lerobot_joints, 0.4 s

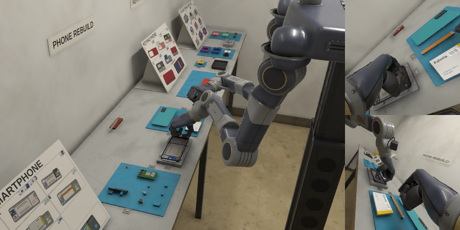R joints 29 11 20 69 74 -108 -104, 411 -242 91, 33 63 -70, 33 62 71, 0, tips 21 44 80, 17 48 125, 6 43 74, -10 41 66, -22 39 60. L joints -20 19 -42 78 -23 -74 66, 427 -83 27, 3 0 -100, -100 -1 -3, 3, tips 17 -33 106, 18 -58 108, 7 -44 71, -10 -41 63, -22 -40 57. Torso joints 690. Base. Camera 120 1131 849, 24 -84 -49, -96 -28 2
{"right_j1.pos": 29.4, "right_j2.pos": 11.5, "right_j3.pos": 20.2, "right_j4.pos": 68.6, "right_j5.pos": 74.3, "right_j6.pos": -108.4, "right_j7.pos": -103.8, "right_grip.pos": 0, "right_thumb_x.pos": 21.1, "right_thumb_y.pos": 43.8, "right_thumb_z.pos": 80.4, "right_index_x.pos": 17.2, "right_index_y.pos": 47.9, "right_index_z.pos": 124.6, "right_middle_x.pos": 6.1, "right_middle_y.pos": 43.4, "right_middle_z.pos": 74.0, "right_ring_x.pos": -10.2, "right_ring_y.pos": 40.5, "right_ring_z.pos": 65.8, "right_little_x.pos": -22.4, "right_little_y.pos": 39.0, "right_little_z.pos": 59.5, "left_j1.pos": -20.0, "left_j2.pos": 18.7, "left_j3.pos": -41.6, "left_j4.pos": 77.8, "left_j5.pos": -22.7, "left_j6.pos": -73.8, "left_j7.pos": 65.6, "left_grip.pos": 3, "left_thumb_x.pos": 17.4, "left_thumb_y.pos": -33.3, "left_thumb_z.pos": 106.4, "left_index_x.pos": 18.3, "left_index_y.pos": -58.0, "left_index_z.pos": 108.3, "left_middle_x.pos": 6.7, "left_middle_y.pos": -43.8, "left_middle_z.pos": 70.7, "left_ring_x.pos": -9.7, "left_ring_y.pos": -40.9, "left_ring_z.pos": 62.8, "left_little_x.pos": -21.7, "left_little_y.pos": -40.0, "left_little_z.pos": 56.6, "t1.pos": 689.7, "forward.pos": 0.0, "left.pos": 0.0, "turn_left.pos": 0.0}

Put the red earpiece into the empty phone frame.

{"right_j1.pos": 29.4, "right_j2.pos": 11.5, "right_j3.pos": 20.2, "right_j4.pos": 68.6, "right_j5.pos": 74.3, "right_j6.pos": -108.4, "right_j7.pos": -103.8, "right_grip.pos": 0, "right_thumb_x.pos": 21.0, "right_thumb_y.pos": 43.9, "right_thumb_z.pos": 81.3, "right_index_x.pos": 16.8, "right_index_y.pos": 48.0, "right_index_z.pos": 125.1, "right_middle_x.pos": 6.1, "right_middle_y.pos": 43.4, "right_middle_z.pos": 74.0, "right_ring_x.pos": -10.3, "right_ring_y.pos": 39.8, "right_ring_z.pos": 66.6, "right_little_x.pos": -22.4, "right_little_y.pos": 39.0, "right_little_z.pos": 59.5, "left_j1.pos": -19.6, "left_j2.pos": 18.5, "left_j3.pos": -41.6, "left_j4.pos": 77.6, "left_j5.pos": -22.6, "left_j6.pos": -73.1, "left_j7.pos": 64.5, "left_grip.pos": 1, "left_thumb_x.pos": 17.4, "left_thumb_y.pos": -35.1, "left_thumb_z.pos": 105.9, "left_index_x.pos": 18.6, "left_index_y.pos": -56.0, "left_index_z.pos": 107.4, "left_middle_x.pos": 6.6, "left_middle_y.pos": -43.8, "left_middle_z.pos": 70.6, "left_ring_x.pos": -9.7, "left_ring_y.pos": -41.0, "left_ring_z.pos": 62.7, "left_little_x.pos": -21.5, "left_little_y.pos": -40.0, "left_little_z.pos": 56.5, "t1.pos": 689.7, "forward.pos": -0.1, "left.pos": 0.1, "turn_left.pos": 0.0}
